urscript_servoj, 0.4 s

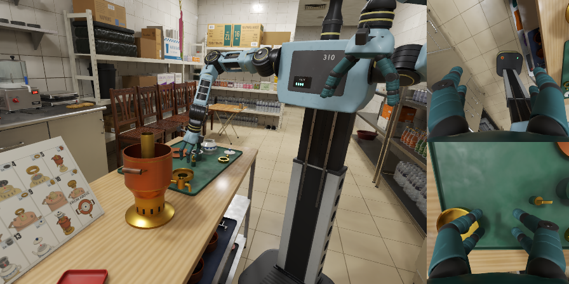R joints 37 93 -83 116 -126 52 23, 297 -456 100, 5 -18 -98, -95 -31 0, 48, tips 19 -32 131, 19 32 131, -19 33 131, -19 -32 131. L joints 124 59 -97 123 -64 99 -25, 363 195 464, 0 0 -100, 0 -100 0, 112, tips 19 66 131, 19 -66 131, -19 -66 131, -19 66 131. Torso joints 850. Base. Camera 973 329 510, -69 -65 -31, -69 72 5
servoj([0.6484, 1.6176, -1.4560, 2.0269, -2.1976, 0.9071, 0.4031]) # right
rq_move(145) # right
set_thumb([0.019, -0.032, 0.131]) # right
set_index([0.019, 0.032, 0.131]) # right
set_middle([-0.019, 0.033, 0.131]) # right
set_ring([-0.019, -0.032, 0.131]) # right
servoj([2.1565, 1.0251, -1.6944, 2.1444, -1.1088, 1.7230, -0.4338]) # left
rq_move(0) # left
set_thumb([0.019, 0.066, 0.131]) # left
set_index([0.019, -0.066, 0.131]) # left
set_middle([-0.019, -0.066, 0.131]) # left
set_ring([-0.019, 0.066, 0.131]) # left
set_torso([0.850])
set_base([0.000, 0.000, 0.0000])

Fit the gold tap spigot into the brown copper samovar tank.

servoj([0.6464, 1.6261, -1.4589, 2.0360, -2.2035, 0.9020, 0.4102]) # right
rq_move(144) # right
set_middle([-0.019, 0.033, 0.132]) # right
servoj([2.1613, 1.0318, -1.6913, 2.1562, -1.1048, 1.7243, -0.4275]) # left
set_base([-0.059, -0.027, -0.0078])
